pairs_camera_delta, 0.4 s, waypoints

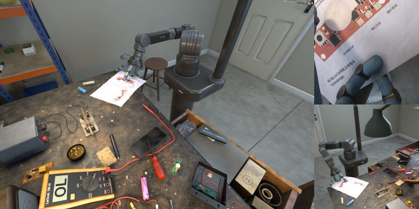R -176 -176 956, -34 89 30, 27 -21 94, 80, tips 0 -90 146, 115 0 128, 0 6 140, 16 0 119. Camera 532, 1 -71 -70

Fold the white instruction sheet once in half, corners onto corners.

grip=-24 thumb thumb_x=+0 thumb_y=+1 thumb_z=+0 index index_x=+0 index_y=+0 index_z=+0 middle middle_x=+0 middle_y=-13 middle_z=-6 ring ring_x=+0 ring_y=+0 ring_z=+0
